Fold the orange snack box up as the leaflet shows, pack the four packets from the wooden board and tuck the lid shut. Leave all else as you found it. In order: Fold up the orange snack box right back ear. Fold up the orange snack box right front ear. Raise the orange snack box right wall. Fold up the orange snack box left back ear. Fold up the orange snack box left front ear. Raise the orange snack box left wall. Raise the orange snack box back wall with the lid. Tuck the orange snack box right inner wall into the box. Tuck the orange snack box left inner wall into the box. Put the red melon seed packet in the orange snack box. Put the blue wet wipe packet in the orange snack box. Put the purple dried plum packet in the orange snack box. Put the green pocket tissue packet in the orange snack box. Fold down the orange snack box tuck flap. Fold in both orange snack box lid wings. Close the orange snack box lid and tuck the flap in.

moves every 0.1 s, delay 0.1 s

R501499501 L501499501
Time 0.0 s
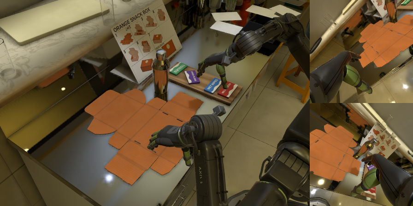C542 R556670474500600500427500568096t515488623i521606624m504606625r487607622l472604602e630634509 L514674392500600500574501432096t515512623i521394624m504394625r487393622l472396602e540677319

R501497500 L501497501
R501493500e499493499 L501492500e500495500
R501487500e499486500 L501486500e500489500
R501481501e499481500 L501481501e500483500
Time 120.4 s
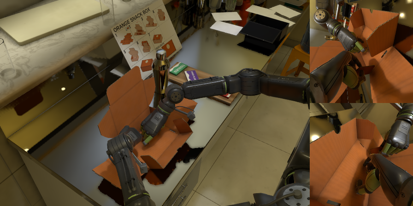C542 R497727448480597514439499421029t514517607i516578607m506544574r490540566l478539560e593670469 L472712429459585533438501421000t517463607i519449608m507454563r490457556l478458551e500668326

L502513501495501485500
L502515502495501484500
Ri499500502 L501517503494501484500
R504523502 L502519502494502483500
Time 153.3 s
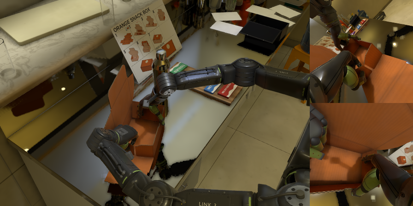C542 R498712464517598492424519563096t515490622i524606624m506606625r490540566l478539560e584656467 L476714431502598521440518422000t518467608i519451607m506454559r490457556l478458551e503666346

R500502503t500502501m499501501
hold
hold
hold
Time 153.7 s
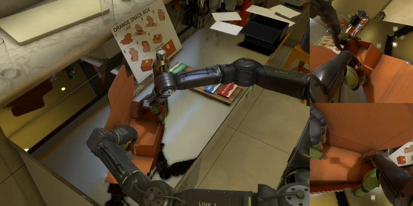C542 R498712464517598492424518563096t515490622i524606624m506607626r490540566l478539560e584656467 L476714431502598521440518422000t518467608i519451607m506454559r490457556l478458551e503666346

hold
hold
hold
hold
Rt500503500
hold
Rm500500499
hold
Rt501501501
Rm499500500
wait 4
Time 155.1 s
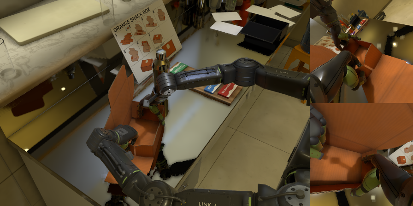C542 R498712464517598492424519563096t516489622i524606624m507606625r490540566l478539560e584656467 L476714431502598521440518422000t518467608i519451607m506454559r490457556l478458551e503666346

Rt500503501
Rm498501501
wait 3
Rt500504501
hold
Rm498500499
Rt500503500
hold
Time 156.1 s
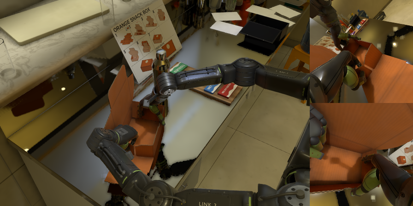C542 R498712464517598492424519563096t515489623i524606624m506607625r490540566l478539560e584656467 L476714431502598521440518422000t518467608i519451607m506454559r490457556l478458551e503666346

Rt500503501
Rm499500500
hold
Rt500504501
hold
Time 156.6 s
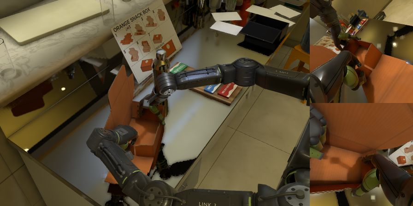C542 R498712464517598492424519563096t515489623i524606624m506606625r490540566l478539560e584656467 L476714431502598521440518422000t518467608i519451607m506454559r490457556l478458551e503666346

hold
hold
hold
hold
Rm499501501
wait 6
Rt501503501
Rm500500499
hold
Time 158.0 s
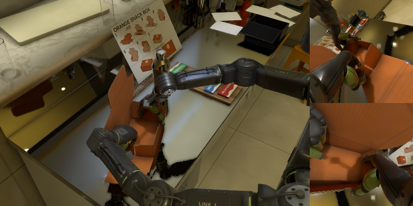C542 R498712464517598492424518563096t515490623i524606624m506607626r490540566l478539560e584656467 L476714431501598521440518422000t518467608i519451607m506454559r490457556l478458551e503666346

hold
hold
R499501504501500501500t500504501i500499501m499499500
R499500507502499502500
R501500508502496501500
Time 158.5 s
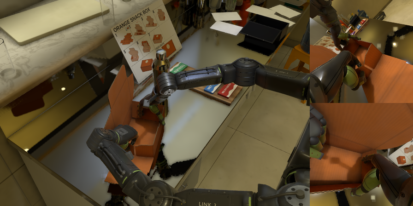C542 R498712464517598492424518563096t516489623i524606624m507605625r490540566l478539560e584656467 L476714431502598521440518422000t518467608i519451607m506454559r490457556l478458551e503666346

R503501507502492501500t500503500
R504501507501490500500m498502500
R505501507501489500500t499504501i500499501m498501500
R504500507501488500500t499499501
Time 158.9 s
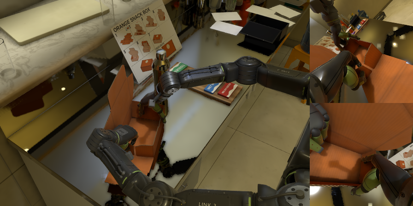C542 R499711466515599497417515554096t516492623i524605625m507603625r490540566l478539560e587656470 L476714431502598522440518422000t518467608i519451607m506454559r490457556l478458551e503666346

R503500508501488500500t499500502i500498501m498500500r501500500
R503501510500488500500
R503501511500487501500t500502501m498499500
R503501511500487501500
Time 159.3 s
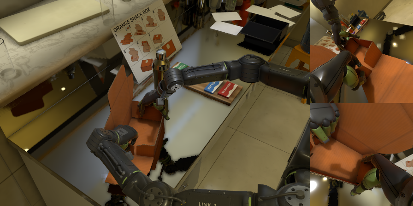C542 R501711469515599501407514535096t515491624i524603625m506603625r490540566l478539560e592656474 L476714431502598522440518422000t518467608i519451607m506454559r490457556l478458551e503666346

R503501509500486500500t500504501i500498500m499498500
R503501509500486500500t500508502i500496501m500496500r500501498l500501498
R502501509500486501500t500508502i500496501r500500497l501500497e507498506
R502502509500485501500m500496500l501500497
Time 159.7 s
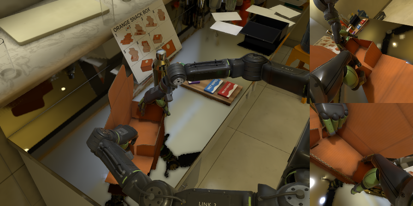C542 R502711472513599504402513516092t516494625i523600626m507602625r490540566l478539559e595657476 L476714431502598521440518422000t518467608i519451607m506454559r490457556l478458551e503666346

R502502509500485501500r500500497l501500497
R501501509500485501500i500499500
R500502509500485500500t499505500i500499500m499497500l500501499
R499502509501485500500t499506501i500498501m499496501r499501499l500501499
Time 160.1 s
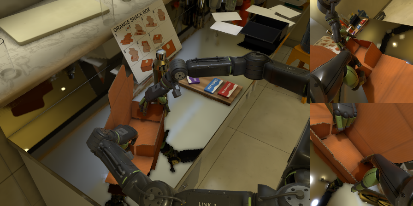C542 R503710475510599507401511494086t517497626i523598626m507600625r491540562l479539556e597657477 L476714431502598521440518422000t518467608i519451607m506454559r490457556l478458551e503666346

R499502509502485501500t498507501i500498501m499495501r499501499
R499502509502485501500t499507500i500496500m499495500r500501498
R499502508502486501500t500507500i500496500m499495500l500500499
R497502507503488501500t500506500i500497500m498494500
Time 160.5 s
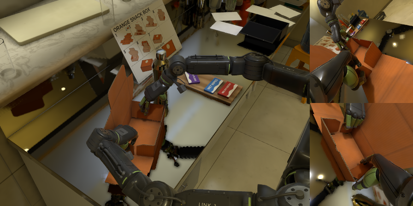C542 R503711478507599511405510471076t515505627i523595627m508598626r490541560l479540555e596658476 L476714431502598522440518422000t518467608i519451607m506454559r490457556l478458551e503666346

R496502505504490502500t500506500i500497500m498493500
R495502505504491502500m498493500
R495502505504491502500t500504499i500497499
R495502505504490503500t500495499i500502499m498499500
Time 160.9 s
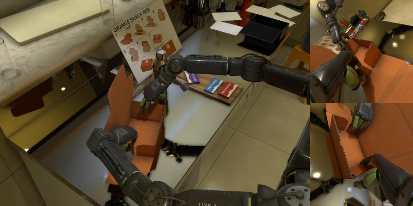C542 R501711480501599517412509454064t515513627i523590627m508593625r490541559l479540554e594658475 L476714431502598522440518422000t518467608i519451607m506454559r490457556l478458551e503666346

R495502505504489503500t500491499i500504499m498501500r499500501l500500501
R495503505504488504500t500496499i500499499m499497500r500500502
R495503504504488504500r500500502l500500502
R495502503503489504500
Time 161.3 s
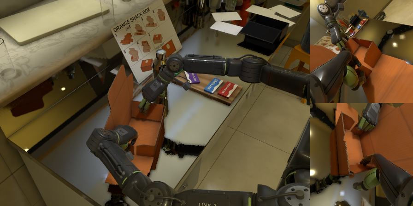C542 R500711481493597522420508441071t515507626i523592626m507594625r490541560l478540555e593659474 L476714431502598522440518422000t518467608i519451607m506454559r490457556l478458551e503666346

R495502502503490503500t500503499i500498500m499495500
R494502501503490504500t500503500i500497500m499495500
R494502501502489504500t500504500i500496500m499494500
R495501501502487504500t500504500i500496500m499494500
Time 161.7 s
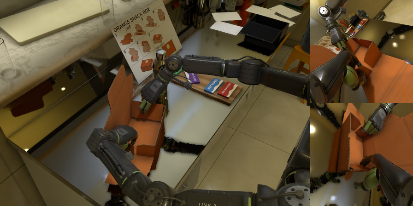C542 R497712482484596524431506428062t516511625i523587626m507589625r490541562l478540556e591660472 L476714431502598522440518422000t518467608i519451607m506454559r490457556l478458551e503666346

R495501501501486505500t500504499i500496500m499494500
R495502501501485505500t500504499i500496500m499495500
R495502502501484504500t500504500i500496500m500494500
R495502500500489503500t500504500i500496500m500494500
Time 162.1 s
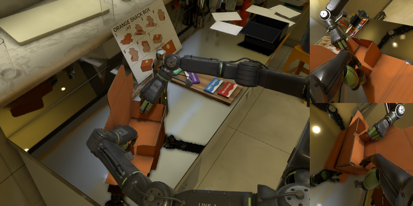C542 R495712482472594521447503415052t516516624i523582626m506584625r490541562l478540556e588660469 L476714431502598522440518422000t518467608i519451607m506454559r490457556l478458551e503667346

R496502498t500504500i500495500m500495500
R497502498500498500500t500505499i500495499m500495499
R497502498499497500500t500505499i500495499m500495499
R497502498499497500500m500495500
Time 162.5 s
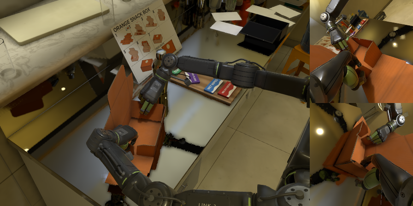C542 R494712481467593518457502410042t516520624i523578625m506578625r490541562l478540556e584659466 L476714431502598522440518422000t518467608i519451607m506454559r490457556l478458551e503666346

R497502498499498500500t500503500i500496500r500499501
R498501500500499500500t500503500i500497500m500497500
Ri500497500m500497500
Rt500503500i500497500m500497500
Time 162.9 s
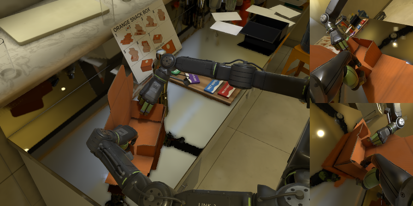C542 R493713480466593515460500408034t516525623i523573625m506574625r490541562l478540556e581657463 L476714431502598522440518422000t518467608i519451607m506454559r490457556l478458551e503666346

Ri500497500m500497500
Rt500503500i500496500m500496500l501499501
Ri500496500
Rt500502499m500496499
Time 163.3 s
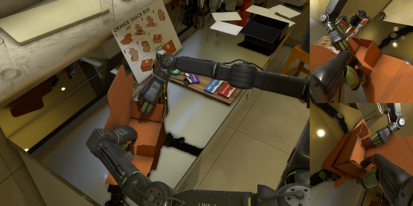C542 R493713480466593515460501408028t516528623i523571625m507572625r490540563l479540557e581657463 L476714431502598522440518422000t518467608i519451607m506454559r490457556l478458551e503666346

Rt500503500i500496500m500495499
Ri500496499
hold
Rt500503499i499495499m499495499
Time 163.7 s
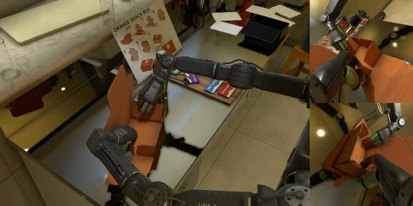C542 R493713480466593515460501408024t516531623i524570625m507570625r490540563l479539557e581657463 L476714431502598522440518422000t518467608i519451607m506454559r490457556l478458551e503667346

Rt500504499i499494499m499494499l500500499
Rt500505498r500501499
Rt500505499i500494499m500493498l500501499
Rt500506499i500493499m500493498r500501498l500501499
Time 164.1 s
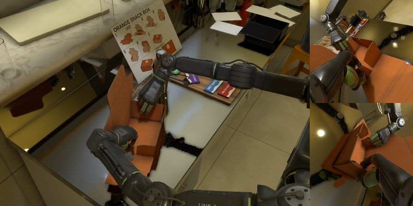C542 R493713479466593515460501408020t516533623i523568625m506569625r490540562l479539556e581657463 L476714431502598522440519422000t518467608i519451607m506454559r490457556l478458551e503667346

Rt500507499m500492498
Rt501508497i499492498m500491497l500500499
Rt501510497i499491498m499490497r499500499l500500498
Rt501511497i499491498m499490497r499501498
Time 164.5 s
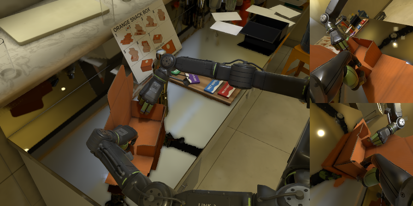C542 R493713480466593515460501408016t516535623i524566625m507567625r490541561l478540555e581657463 L476714431502598522440518422000t518467608i519451607m506454559r490457556l478458551e503667346

Rt501510497r500501497l500501498
Rt501507498i499494499m500493498l501501498
Rt501504499i499496499m500494498r500501498
R498501502499499502500t502511496i499492497m500491496l500500499
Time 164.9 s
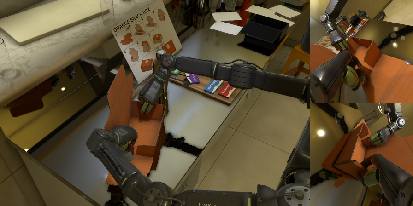C542 R493713480466593515460501408014t516536623i524564625m506566625r490542558l478541553e581657463 L476714431502598522440518422000t518467608i519451607m506454559r490457556l478458551e503667346

R496502502498498504500t502515495i499491497m499489496
R496503502498499504500t502516494i498489497m499488495r500500499
R497503501498499504500t502517493i498489497m499487495l500501499
R497503501498499503500t503519492i498489496
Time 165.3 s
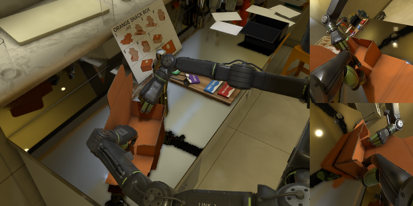C542 R493713480462592513462497408012t516537622i524563625m506565625r490543557l478541552e579657462 L476714431502598522440518422000t518467608i519451607m506454559r490457556l478458551e503666346

R498503500498499501500t503520492i498488496m499486494l501500500e483485481 L503523495
Rt503520492e488489487
R498502498499500500500t504521491i498487495m499485493e502502502
Rt504523490e507507506
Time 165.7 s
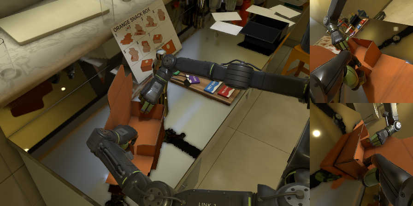C542 R493714481460591510463494407010t515538622i523562625m506564625r490543556l478541551e575654458 L476714431502598522440518422000t518467608i519451607m506454559r490457556l478458551e503666346

R499502498
Rt505524489i499487495m500484493
Rt505525488
Rt506526487i498486495m500484492
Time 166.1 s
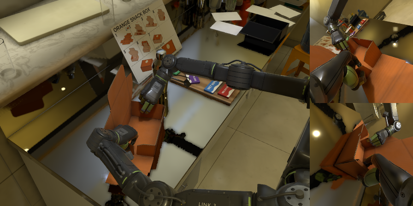C542 R493714481460591510463494407009t515538622i523561624m506563625r490543556l479541551e578656460 L476714431502598521440518422000t518467608i519451607m506454559r490457556l478458551e503666346

hold
hold
hold
hold
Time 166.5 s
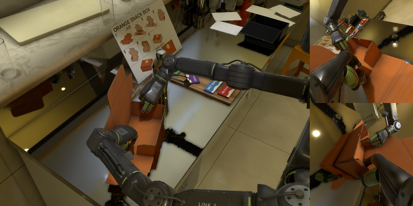C542 R493714481460591510463494407008t515539622i523561625m508563625r490543556l479541551e578656460 L476714431502598521440518422000t518467608i519451607m506454559r490457556l478458551e503666346

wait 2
R499502498
R501501497500501499500
R504501496500502498500
R507502495500503498500
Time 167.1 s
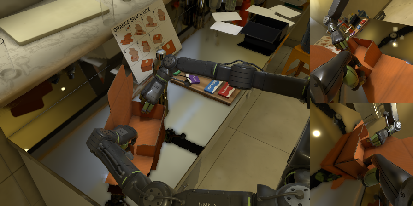C542 R493714480460591511462495408008t516539622i523561625m508563625r490543556l479541551e581658463 L476714431502598521440518422000t518467608i519451607m506454559r490457556l478458551e503666346

R509502494500504497500
R510502493499504496500t505524489m498483492l500501499
R510501493499504496500
R511501493499505495500
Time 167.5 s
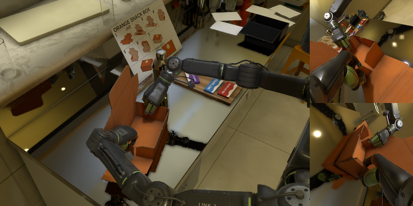C542 R498714478465593513456496410008t516539622i523561625m507562625r490543556l478542551e590663470 L476714430501598521440518422000t518467608i520451607m506454559r490457556l478458551e503666346

R511501494498505494500
R511501494498505493500
R511501494498505493500
R511501494497505493500
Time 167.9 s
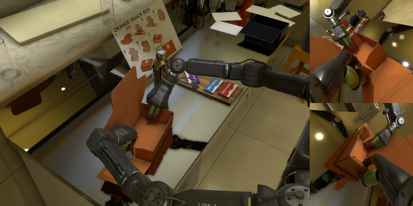C542 R503714474474596514450499414007t517540622i523561625m507562625r490543556l478542551e596664474 L476714430502598521439518422000t518467608i520451607m506454559r490457556l478458551e503666346

R510501495497504493500
R509501496497504493500
R508501497496504493500
R507501498496503494500
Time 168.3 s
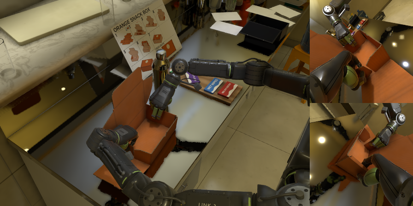C542 R507714471483598511444500417007t517540622i523561625m507562625r490543556l478542550e598664476 L476714431501598521439518423000t518467608i520452607m506454559r490457556l478458551e503666346

R505501500497502495500
R504502501498502496500
R503501502
hold
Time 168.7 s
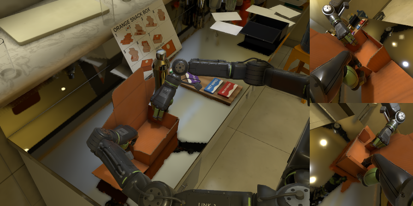C542 R509714469487599509442500419007t517539622i523561625m507561625r490543555l478542550e599664476 L476714431501598521439517423000t518467608i520452607m506454559r490457556l478458551e503666346

hold
R499501504499499498500 L502511498
R497502504498497498500 L502500500
R497501503496498501500t503526488i498483494m498483492 L502497502
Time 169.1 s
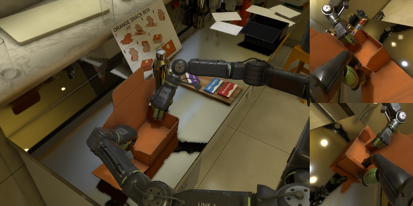C542 R508714470488599508443500418006t517539622i523561625m507561624r490543555l478542550e598664476 L476714431501598520439516423000t517467608i520452607m506454560r490457556l478458551e503666346

R500499502494499503500 L502497502
R503500501492499504500 L503497501
R503500501492499505500t502528486i499486494m500486493 L503497500
Lt502478484
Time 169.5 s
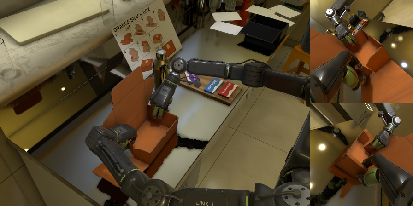C542 R508714470483599499446490417005t517538623i522558625m505559624r490543556l478542550e598665475 L476713431503598520439518422000t518467609i520452607m506454560r490457556l478458551e503666347

R501501500498500501500
hold
hold
L502499500501500499500
hold
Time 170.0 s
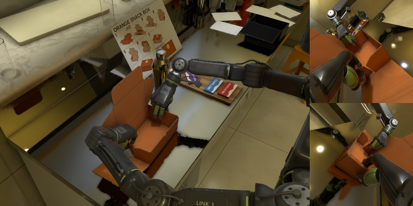C542 R508714471482598497446488417005t517538623i524558625m507558624r490544557l478542550e599666475 L476713431504598520440518422000t518466609i520452607m506454560r490457556l478458551e503666347

R500502499501500499500t501522490i498490496m499489494r500500499e496495499
R498503500504500497500t500518493i498493497m499491496
R498506501505500496500t499515495i498494498m499493497
R499511500t499512496i499495498m499494497
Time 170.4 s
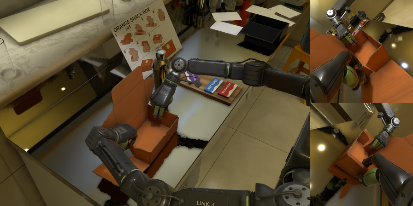C542 R508714471484599501446492416005t518538623i524559625m507559625r490544556l478542550e598664475 L476713431504598520440518422000t518466609i520452607m506454560r490457556l478458551e503666346

R500516500t499511496m499495497
R500520500
R501522500t499511496m500496498
R501522501
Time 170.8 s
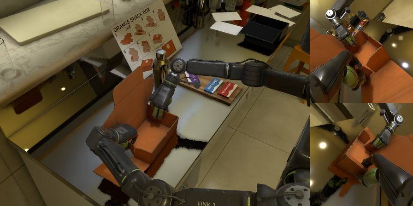C542 R507715471484599504446494416005t517536623i524557624m506557623r490544554l478542550e596664474 L477713431503598520440518422000t518466609i520452607m506454560r490457556l478458551e503666347

Rt500511497i499499500m500498500
R502521501
Rm500499500
hold
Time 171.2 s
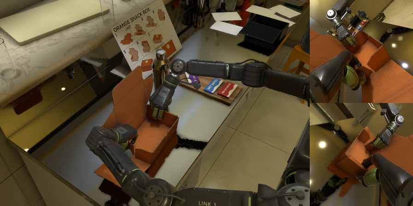C542 R507716471483598504447495416006t517535624i523556624m506556623r490543554l478542550e597664474 L477713431504598520440518422000t518466608i520452607m506454560r490457556l478458551e503665347

hold
hold
R502522501t499509497i500501500m500501500
R502523501t499508498
